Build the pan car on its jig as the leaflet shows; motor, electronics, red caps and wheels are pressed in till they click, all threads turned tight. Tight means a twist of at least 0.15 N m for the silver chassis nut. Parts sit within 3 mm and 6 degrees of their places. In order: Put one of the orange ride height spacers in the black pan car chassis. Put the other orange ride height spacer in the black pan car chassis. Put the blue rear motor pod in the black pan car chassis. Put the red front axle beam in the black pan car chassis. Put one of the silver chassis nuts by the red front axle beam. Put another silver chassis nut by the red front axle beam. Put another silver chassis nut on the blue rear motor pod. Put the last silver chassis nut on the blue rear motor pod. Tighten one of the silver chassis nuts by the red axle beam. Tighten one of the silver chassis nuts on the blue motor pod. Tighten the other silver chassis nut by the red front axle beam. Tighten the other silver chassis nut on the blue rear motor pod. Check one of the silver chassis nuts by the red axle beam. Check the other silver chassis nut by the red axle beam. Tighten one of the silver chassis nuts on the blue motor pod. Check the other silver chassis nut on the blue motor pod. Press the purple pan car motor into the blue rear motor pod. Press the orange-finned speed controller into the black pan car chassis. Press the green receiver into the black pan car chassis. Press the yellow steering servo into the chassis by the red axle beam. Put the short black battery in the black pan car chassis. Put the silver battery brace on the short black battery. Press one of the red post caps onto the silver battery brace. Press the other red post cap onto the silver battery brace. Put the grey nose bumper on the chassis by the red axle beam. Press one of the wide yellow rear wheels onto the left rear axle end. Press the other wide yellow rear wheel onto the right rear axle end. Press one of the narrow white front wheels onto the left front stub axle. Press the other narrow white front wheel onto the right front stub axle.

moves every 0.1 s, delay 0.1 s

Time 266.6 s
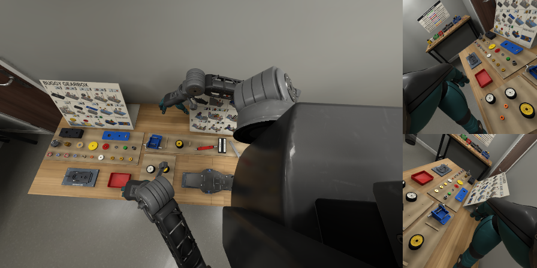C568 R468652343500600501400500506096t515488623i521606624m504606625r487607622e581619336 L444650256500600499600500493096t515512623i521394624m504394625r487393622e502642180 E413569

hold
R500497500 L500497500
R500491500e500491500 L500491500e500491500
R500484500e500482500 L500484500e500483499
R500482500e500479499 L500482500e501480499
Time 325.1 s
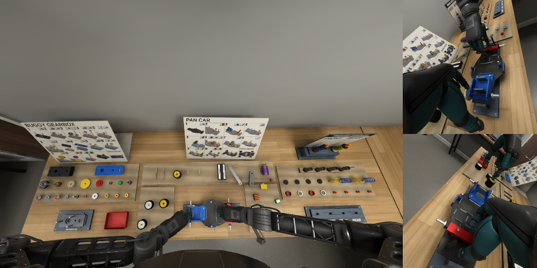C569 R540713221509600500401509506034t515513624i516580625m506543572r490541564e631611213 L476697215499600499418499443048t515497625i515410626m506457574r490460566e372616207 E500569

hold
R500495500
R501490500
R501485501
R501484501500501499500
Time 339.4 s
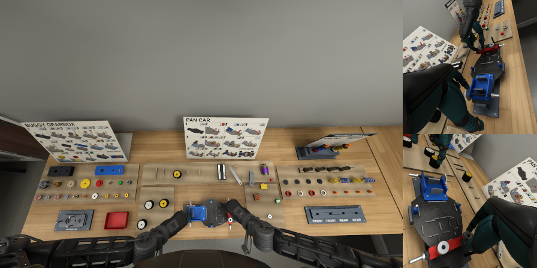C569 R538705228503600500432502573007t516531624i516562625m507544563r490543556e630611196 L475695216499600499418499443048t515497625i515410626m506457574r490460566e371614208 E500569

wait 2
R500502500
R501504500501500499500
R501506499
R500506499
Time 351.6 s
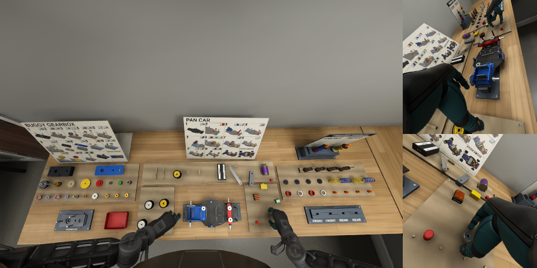C569 R595721216503600499507501600021t515522624i515571626m506543574r490540566e638596190 L464697215499600500418499443048t515497625i515410626m506457574r490460566e365604205 E500569

Rt500504500i500493500
Rt500505500i501493500
Rt500505500i501493500
Rt500505500i501492500
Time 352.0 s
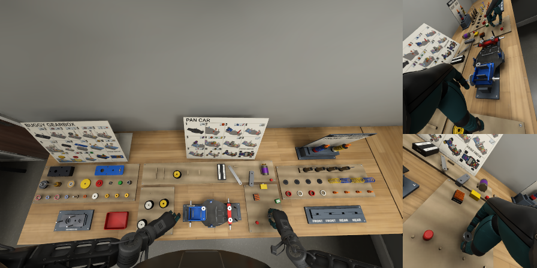C569 R595721216503600499507501600014t515526625i515566626m506543574r490540566e638596190 L464697215499600500418499443048t515497625i515410626m506457574r490460566e365604205 E500569

Rt500505500i501492499
Rt500503499i501494498
Rt500508497i501490496m500500498r500500498
Rt501511497i502489496m500500497r500500497
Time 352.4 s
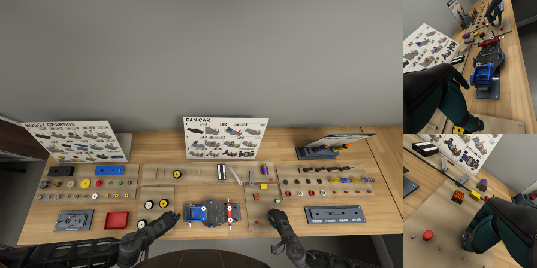C569 R595721216503600499507500600009t515529625i516561627m506543574r490540566e638596190 L464697215499600500418499443048t515497625i515410626m506457574r490460566e365604205 E500569

Rm500500497r500500497
Rt501512497m500500497r500500497
Ri501489497m500500497r500500497
Rt501511497m500500497r500500497
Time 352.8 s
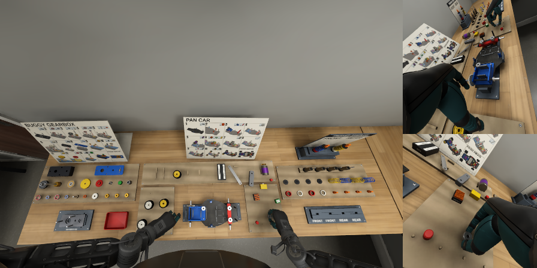C569 R595721216503600499507501600008t515529624i516560626m506544571r490540562e638596190 L464697215499600500418499443048t515497625i515410626m506457574r490460566e365604205 E500569

hold
R500499500m500500497r500501497
R496489500
R489478501
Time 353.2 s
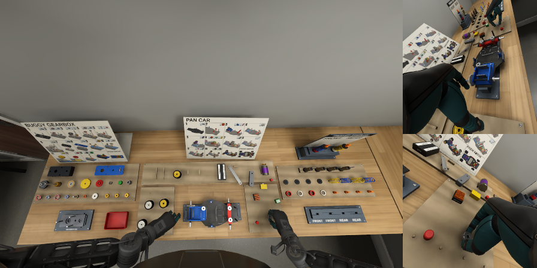C569 R595721216503600499507501600008t515529624i515560626m506544568r490541559e638596190 L464697215499600500418499443048t515497625i515410626m506457574r490460566e365604205 E500569

R474472501500498500500m500500497r500501499
R458472499500497500500
R449472498500497500500
R447472499500497500500m500501498r500501499e494514492
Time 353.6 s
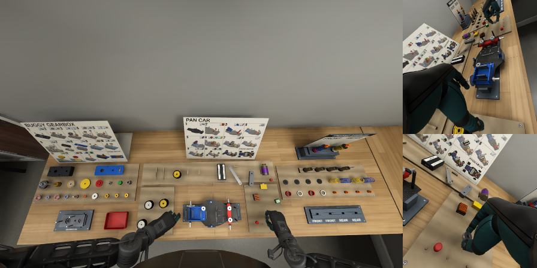C569 R587712216503600499505501600008t515529624i515560626m506544565r490542557e639593191 L464697215499600500418499443048t515497625i515410626m506457574r490460566e365604205 E500569

R446475500500497500500
R443479500501497501500
R441485499500496501500
R441490500500496500500
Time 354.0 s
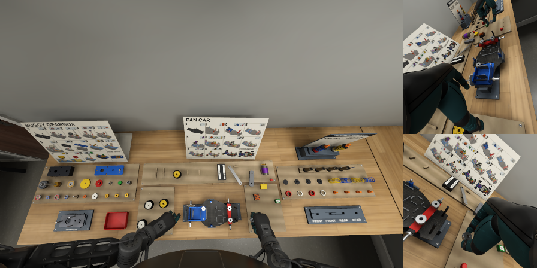C569 R560699216503600500500500600009t515529624i515560626m506545562r490543556e634599186 L463695216499600500418499443048t515497625i515410626m506457574r490460566e364602207 E500569

R440496500500496500500
R440500499500496500500e459543480
R440504499500496501500e455541485
R441507500500497501500e452538488
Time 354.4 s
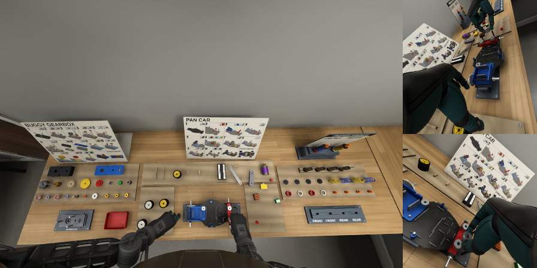C569 R535697216503600500494501600009t515529624i515560626m506545562r490543556e619617176 L463695216499600500418499443048t515497625i515410626m506457574r490460566e364602207 E500569

R445512499500497500500e453533491
R452516499500497500500
R463516499500497500500
R475512500
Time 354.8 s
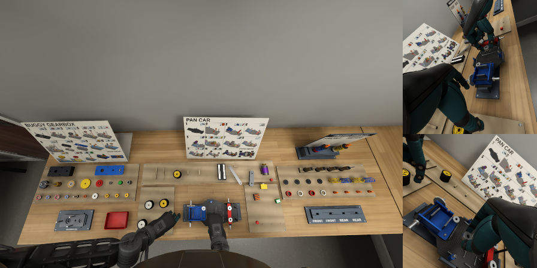C569 R511702216503600500490500599009t515529624i515560626m506545562r490543556e599631172 L463695216499600500418499443048t515497625i515410626m506457574r490460566e364602207 E500569

R487507500
hold
hold
hold
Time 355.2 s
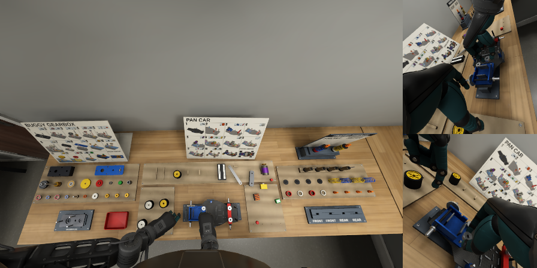C569 R504705216503600500488500599009t515529624i515560626m506545562r490543556e592635172 L463695216499600500418499443048t515497625i515410626m506457574r490460566e364602207 E500569

R500508499501500500500
R500516498502500499500
R500516499502500499500
R500510500
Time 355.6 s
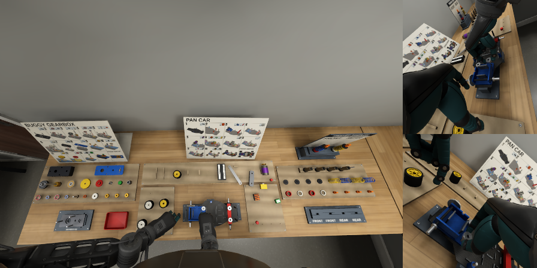C569 R505708215503600501488499599009t515529624i515560626m506545562r490543556e591635172 L463695216499600500418499443048t515497625i515410626m506457574r490460566e364602207 E500569

R501505500
hold
hold
Lt505497500i500497499m500500501
Lt531479499i502482496m499501515r500501507
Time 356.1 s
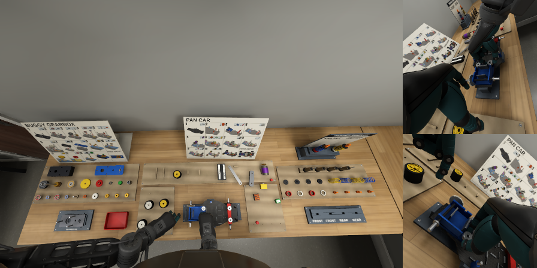C569 R505711215504600502488498599009t515529624i515560626m506545562r490543556e591635173 L463695216499600500418499443048t515497625i515410626m506457574r490460566e364602207 E500569

Lt552454486i506468489m497471545r499494531
Lt549433468i508457477m497419543r495454552
Lt516426455i509465476m499399512r494402527
Lt487443462i506481484m501426485r494411501
